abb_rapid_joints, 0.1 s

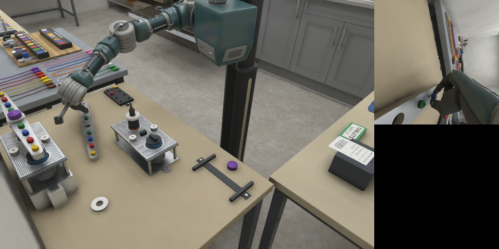R joints 84 -3 -106 40 63 -112 85, 617 -78 837, -48 -34 -81, 56 -83 2, 3, tips 15 34 124, 16 60 126, 6 44 67, -10 40 59, -21 41 53. Torso joints 623. Base. Camera 666 937 1458, -36 -71 -60, -89 46 -1
MoveAbsJ [84.0,-3.0,-105.8,40.0,62.8,-112.1,84.6], vmax, fine, tool0;
g_MoveTo 3.0;
Set_thumb [14.6,33.8,124.3];
Set_index [15.8,59.6,125.9];
Set_middle [6.4,44.1,67.0];
Set_ring [-10.1,40.0,59.1];
Set_little [-21.3,40.6,53.2];
Set_torso [623.2];
Set_base [0.0,0.0,0.0];

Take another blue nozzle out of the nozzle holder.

MoveAbsJ [86.3,5.0,-103.8,57.4,62.4,-112.1,92.5], vmax, fine, tool0;
g_MoveTo 0.0;
Set_thumb [15.6,39.9,123.2];
Set_index [16.9,53.5,124.8];
Set_middle [6.4,44.1,66.0];
Set_ring [-9.9,41.0,57.9];
Set_little [-21.3,41.6,53.2];
Set_base [0.0,-0.1,0.0];
